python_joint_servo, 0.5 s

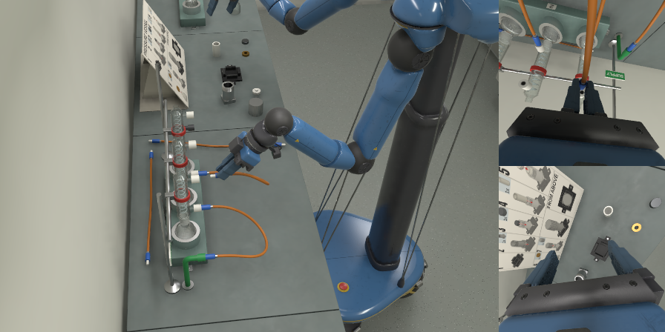R joints 52 36 83 13 -101 -170, 491 -666 1083, 37 -10 -93, -80 -54 -25, 94. L joints 9 8 126 6 -92 -7, 566 273 1111, 67 1 -74, -1 100 0, 13. Torso joints 772. Base. Camera 643 1377 2213, -10 -71 -70, -99 12 1
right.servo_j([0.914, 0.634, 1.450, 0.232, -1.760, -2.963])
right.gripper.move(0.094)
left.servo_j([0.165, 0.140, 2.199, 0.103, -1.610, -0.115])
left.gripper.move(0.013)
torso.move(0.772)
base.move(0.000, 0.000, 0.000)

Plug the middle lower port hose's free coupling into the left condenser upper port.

right.servo_j([0.913, 0.635, 1.449, 0.231, -1.760, -2.962])
left.servo_j([0.174, 0.197, 2.121, 0.113, -1.586, -0.126])
left.gripper.move(0.000)
